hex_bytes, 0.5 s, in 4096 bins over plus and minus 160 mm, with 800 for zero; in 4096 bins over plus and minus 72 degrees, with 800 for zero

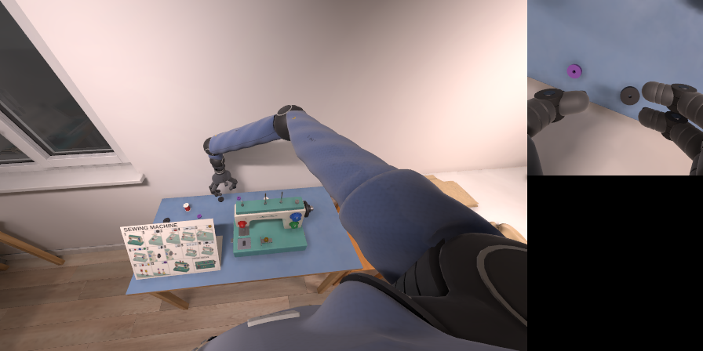R -245 868 718, 0 100 1, -89 1 -45, 52, tips 0 -38 161, 15 36 163, -15 36 163. Base. Head -20 45. Camera 1745, 0 71 70, 100 0 0

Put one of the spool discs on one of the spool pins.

5E3978B9F80E7F980FA94800800800800800800800800800800800800800800
